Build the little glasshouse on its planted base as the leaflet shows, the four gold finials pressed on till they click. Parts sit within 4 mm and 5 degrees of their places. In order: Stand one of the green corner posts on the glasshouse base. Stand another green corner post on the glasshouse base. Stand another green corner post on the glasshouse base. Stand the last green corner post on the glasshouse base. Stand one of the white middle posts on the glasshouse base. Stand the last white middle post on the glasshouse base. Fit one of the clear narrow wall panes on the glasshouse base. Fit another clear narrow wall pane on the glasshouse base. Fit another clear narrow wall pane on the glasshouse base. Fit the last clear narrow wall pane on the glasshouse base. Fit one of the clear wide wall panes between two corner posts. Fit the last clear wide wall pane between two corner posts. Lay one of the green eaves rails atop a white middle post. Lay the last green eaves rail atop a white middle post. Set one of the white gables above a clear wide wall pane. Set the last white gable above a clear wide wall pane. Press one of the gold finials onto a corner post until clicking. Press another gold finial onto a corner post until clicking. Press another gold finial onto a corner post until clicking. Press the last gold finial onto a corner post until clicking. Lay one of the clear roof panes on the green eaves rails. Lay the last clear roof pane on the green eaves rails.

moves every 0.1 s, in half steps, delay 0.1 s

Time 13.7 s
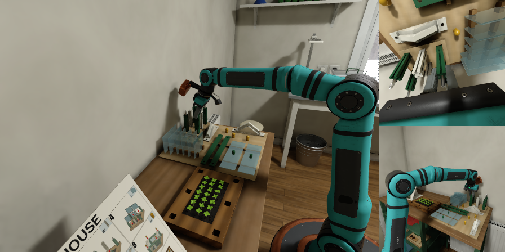C528 R502626506469594515458500409019

R502376470
R503384440
R506414405
R509448376
R511480361
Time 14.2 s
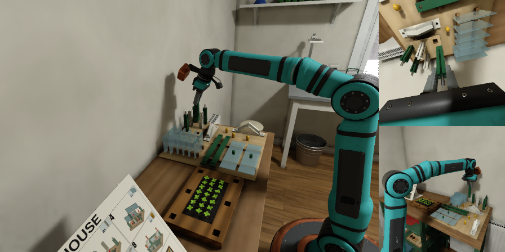C528 R502604499470594515457501409019

R509498355
R510504354
R509506355
R510506354
R510506354
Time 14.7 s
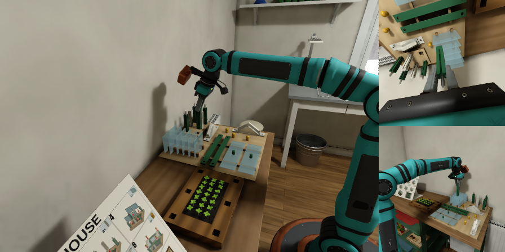C528 R504602470470594515457501410019

R510506354
R510506354
R509506355
R510508356
R510506356
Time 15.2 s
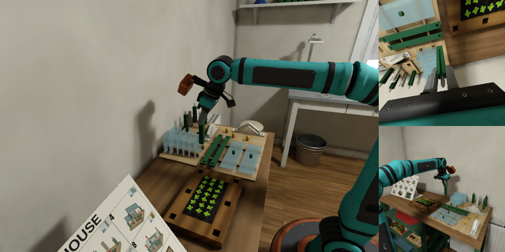C528 R505604440470594515457501410019

R511506355498500501500
R510506354
R510506354
R508506355
R509508356
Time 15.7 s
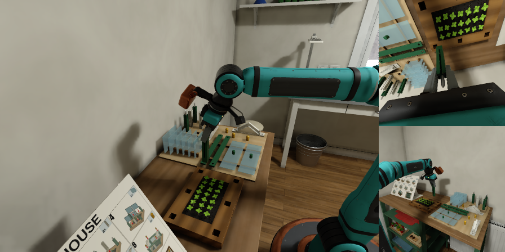C528 R507606411469594515457501410019

R509506356
R511506355
R510506353
R510508353
R509514356
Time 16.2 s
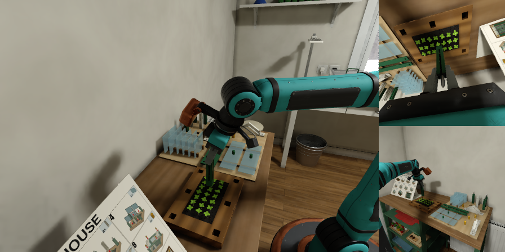C528 R509608382469594516457501410019

R508526362
R508550386
R505570415
R504570449
R502556474
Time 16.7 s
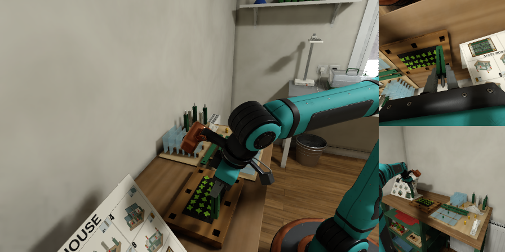C528 R510615356469594515457501410019

R502532492
hold
hold
hold
hold
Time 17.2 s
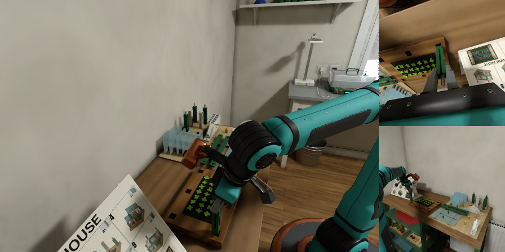C528 R510623353469594515457500410019

hold
hold
R503498505
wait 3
R503496501
hold
hold
R503506501500502500500
R503514501
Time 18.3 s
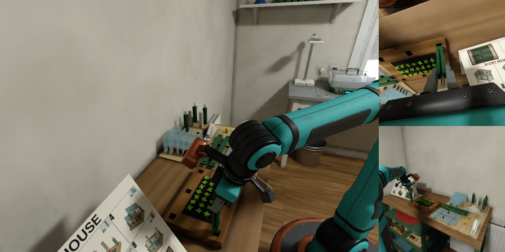C528 R510623353469594515457500410019

R503522501
R503526501
R503532501
R503534501501500502500
R503530501
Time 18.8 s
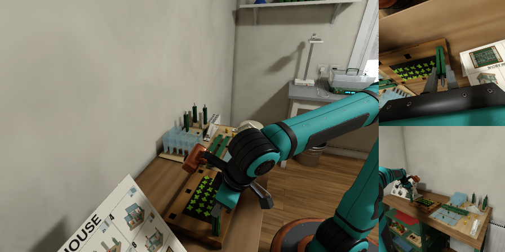C528 R510628353469594515457500410019

R503522501
R501510502500500500500
hold
hold
hold
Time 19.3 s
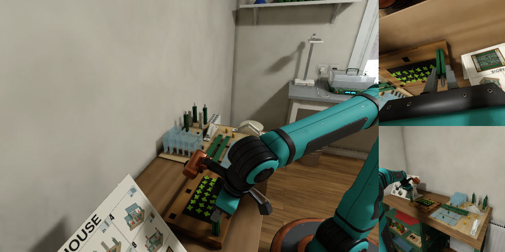C528 R510632353469594515457501410019

R503498501501500502513
hold
hold
R503498501500500500500
R503496501
R503484501
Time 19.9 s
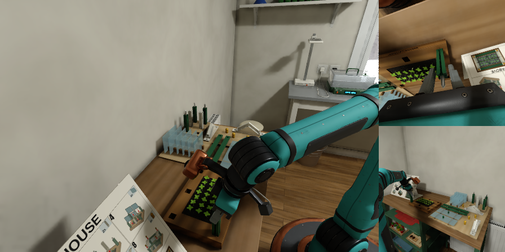C528 R510632353469594516457501410032

R503466501
R502434503
R502410513
R503406547
R503418585
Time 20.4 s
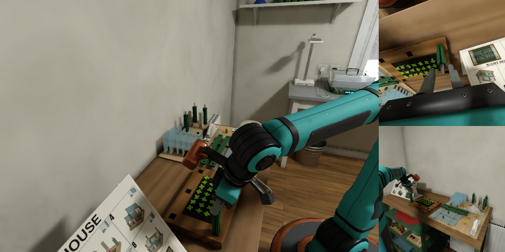C528 R510624354469594516457501410032

R505446620
R505472639
R508488647
R506496648
R507498650
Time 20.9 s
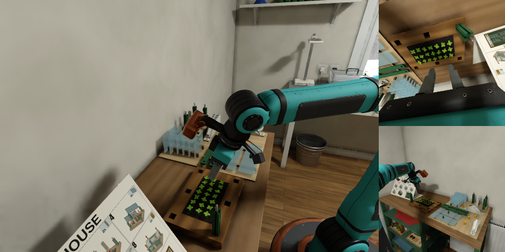C528 R511613379469594515457500410032

R507498650500498500503
R506498651
R507498650
R506498650
R505498650
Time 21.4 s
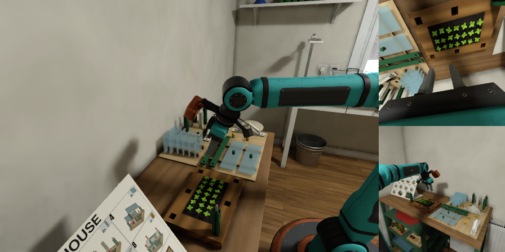C528 R512613409469594514458500409035

R505498650
R505498650
R505500650
R507500649
R505500650
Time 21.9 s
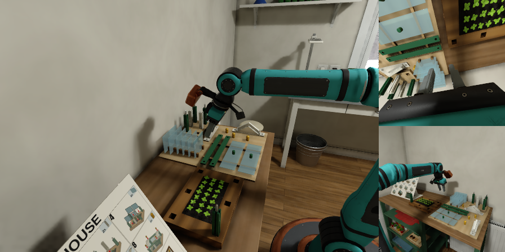C528 R513613439469594514458500409035

R505498650
R505498650
R504498648502498499500
R506500647
R506500647
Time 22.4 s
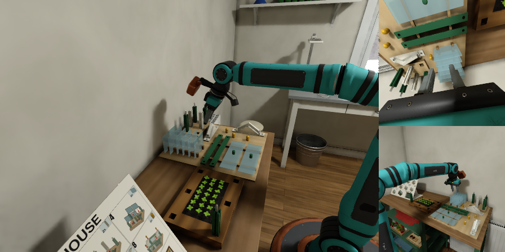C528 R513613469469594514458500409035

R506498649
R505498649
R505498649
R506498646
R506498646501500502500
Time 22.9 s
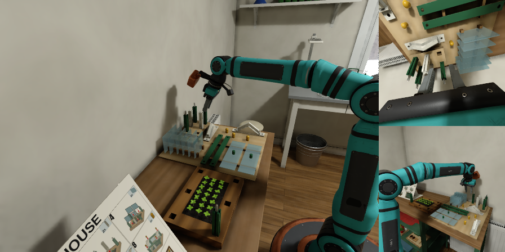C528 R514613500469594514459500409035

R507498643
R505498637
R503500624500500500500
R503510590
R504518554
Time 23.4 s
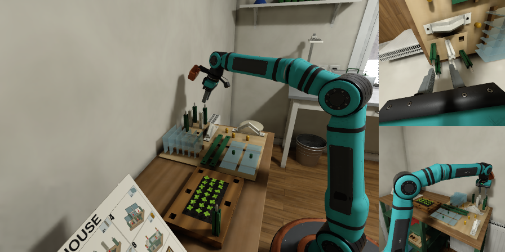C528 R515613528469594513459499409035

R502516522
hold
hold
hold
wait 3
R501496494
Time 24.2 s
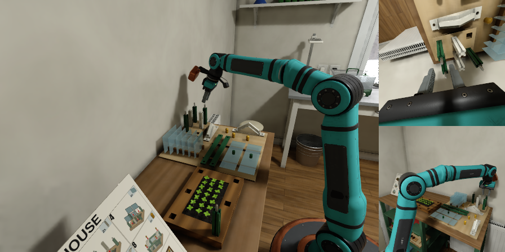C528 R515616533469594513459499409035

hold
hold
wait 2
R500508496
R500520496
R500544496
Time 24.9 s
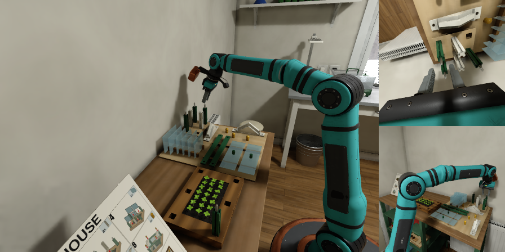C528 R515616533469594513459500409035

R501560497
R502566496
R502558496
R502542496
R501530497
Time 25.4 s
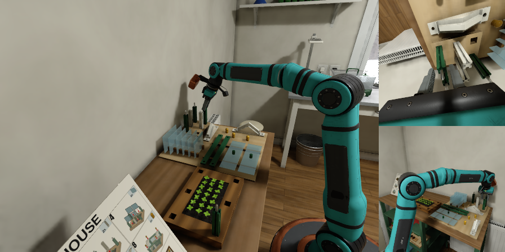C528 R515628533469594513459500409035

hold
R501506497
hold
R502496496502500499465
hold
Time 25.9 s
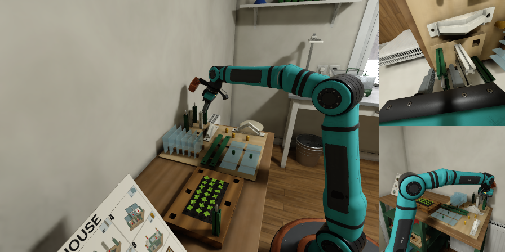C528 R515632533469594513459500409035

hold
hold
hold
R502484499
R502470499
R502448499
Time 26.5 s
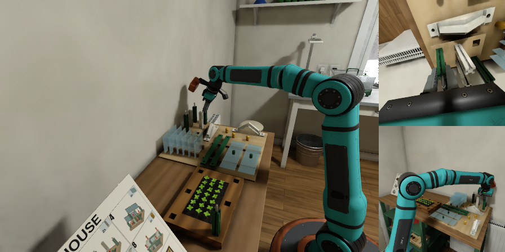C528 R515631533470594514459500409019

R501430497
R501404497
R500384496
R499366491
R497364481
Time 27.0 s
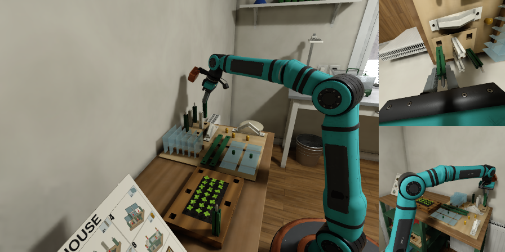C528 R515617533470594514459500409019

R489380450
R482406416
R475444383
R471476366
R470500360
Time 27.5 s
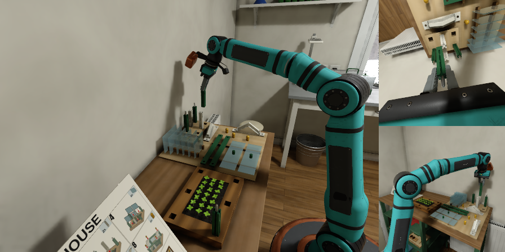C528 R511595519470594514459501409019

R468510359
R468512359
R470512358
R470512358
R469510356499500503500
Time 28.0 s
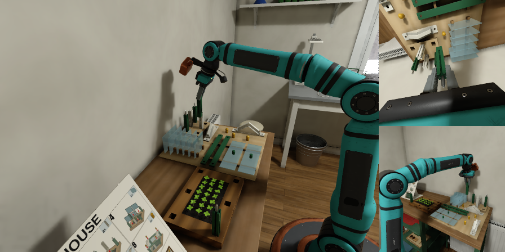C528 R505597491470594515459501409019

R470512358
R470512358
R470512358
R468512359
R467510359
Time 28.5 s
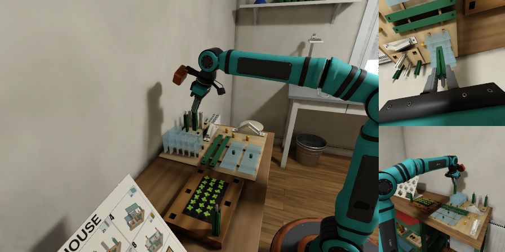C528 R498600462469594515459501409019

R468510359
R470512359498502501500
R470512359
R472512358
R469512360
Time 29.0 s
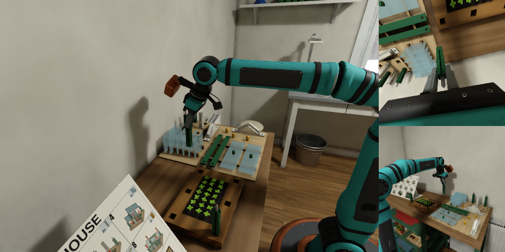C528 R492603434469594515458500409019

R469512360
R469512360
R469512360
R469512360499500498500
R469512360
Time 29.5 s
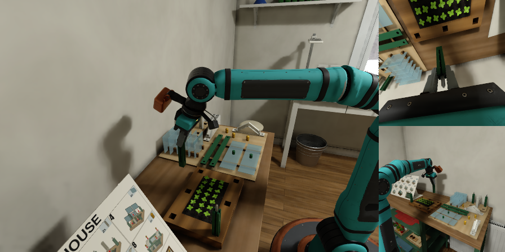C528 R485606405469594515458500409019

R469514360
R470520361
R472530367498500501500
R478552392
R484570419
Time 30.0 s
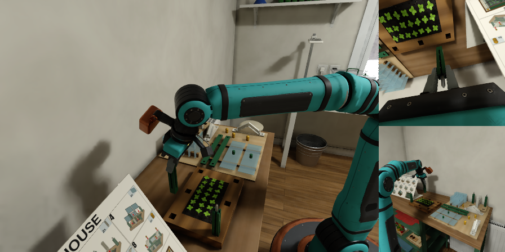C528 R479610380470594515457501410019

R493570454
R497558481
R501532494
hold
hold
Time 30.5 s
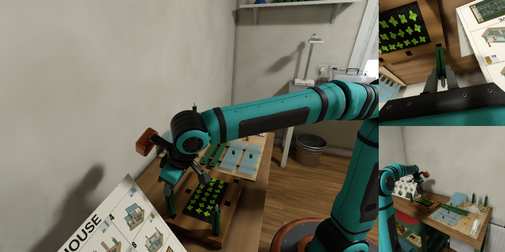C528 R476623369469594515457500410019

hold
hold
hold
R502496503
R503496505
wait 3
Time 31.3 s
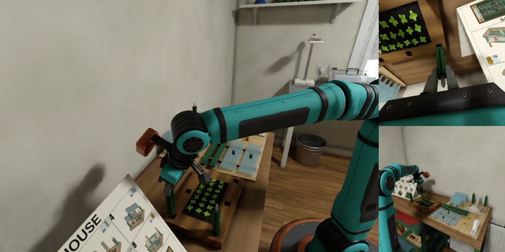C528 R477623369469594514457500410019

R504506502
R506514501
R506522501
R506526501
R503530501
R503534501
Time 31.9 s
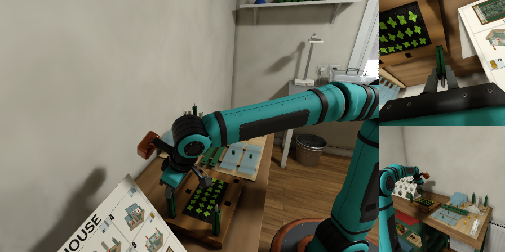C528 R477626369469594515457500410019

R502532503
R504522502
hold
R504502502
hold
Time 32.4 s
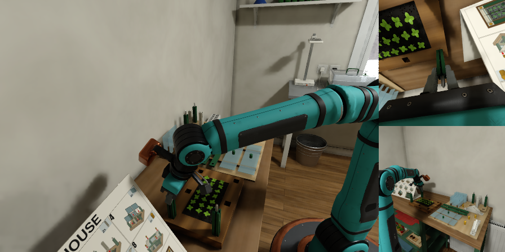C528 R477632369469594514457499410019

hold
R501500502500500500513
hold
hold
hold
R503488501
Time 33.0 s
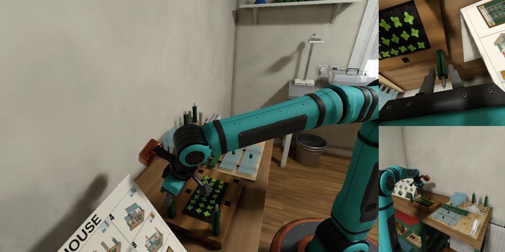C528 R477632369469594514457499410032

R503476501
R504450502500502500500
R504420507
R506404530499510498500
R509408567496520498500
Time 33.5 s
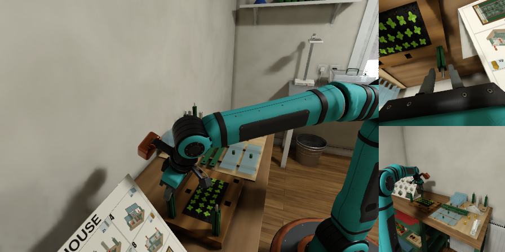C528 R477624370469594514457499410032

R509432605495530496500
R512462632494538495500
R512482644493542495500
R516494648495546494500
R515496650496546496503
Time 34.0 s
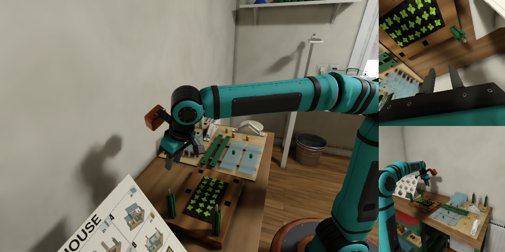C528 R479614392476596516438497422032

R516498652497546494500
R515498651498546496500
R516498651499548494500
R515498650500548496500
R515498651500546496500
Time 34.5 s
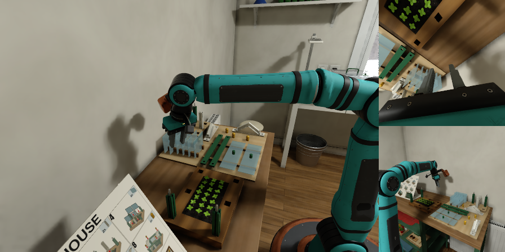C528 R481613422485597520416498446035

R513498651502546496500
R514496651503546497500
R514498651505546497500
R514498649505546497500
R515498651505546497500
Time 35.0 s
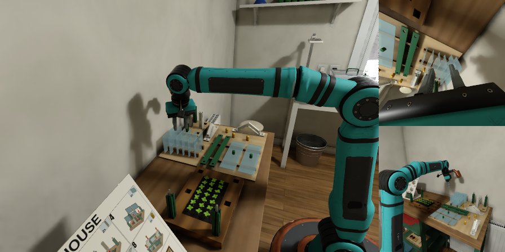C528 R484613452494597524403500476035

R513498650506546497500
R513498651506546498500
R513498650508546498500
R513498649510546499500
R513498648510546498500
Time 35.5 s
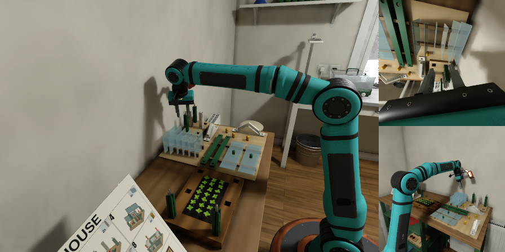C528 R486613483504596527400502509035

R513498643510544500500
R513498632510542499500
R511504608509534501500
R508514572507522501500
R506516536504512500500
